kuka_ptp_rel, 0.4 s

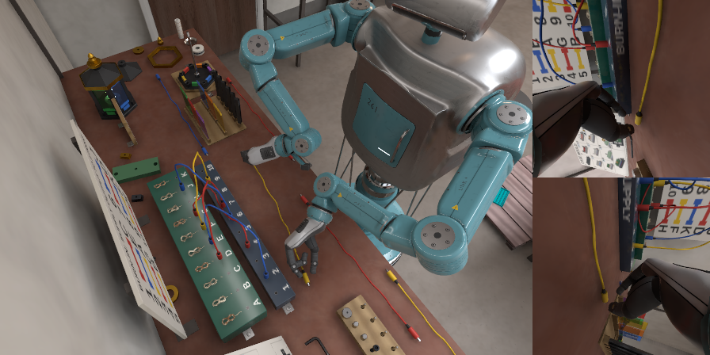R joints 98 15 -123 111 45 -112 88, 458 -202 38, -1 -76 -65, 100 -5 4, 10, tips 15 29 125, 15 65 126, 6 43 74. L joints 87 27 -109 108 19 -101 59, 531 205 38, 21 74 -64, -97 25 -3, 10, tips 15 -29 125, 15 -64 125, 6 -43 74. Torso joints 288. Base. Camera 753 401 890, -28 -48 -83, -85 52 -2

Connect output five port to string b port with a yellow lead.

R: PTP_REL {A1 -2.45, A2 -0.82, A3 -1.14, A4 -2.59, A5 -1.62, A6 1.14, A7 0.64}
R: GRIP(10.2)
L: PTP_REL {A1 -1.44, A2 -0.87, A3 -1.93, A4 -2.13, A5 -1.40, A6 1.84, A7 1.92}
L: GRIP(9.5)
